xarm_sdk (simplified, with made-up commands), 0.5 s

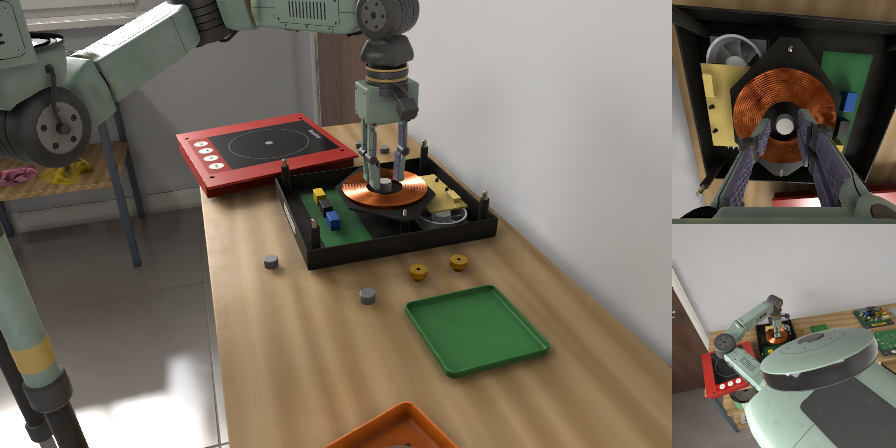R 639 -282 77, 0 0 -100, -89 45 0, 35. Base. Camera 15 -794 441, 61 62 -50, 70 -72 -3
arm.set_servo_cartesian([639.2, -282.0, 77.3, -179.9, 0.0, -116.6])
arm.set_gripper_position(248)
base.move(0.0, 0.0, 0.0)

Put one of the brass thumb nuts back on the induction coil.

arm.set_servo_cartesian([610.4, -373.2, 95.1, -179.9, 0.0, -73.8])
base.move(-0.1, 0.2, 0.0)
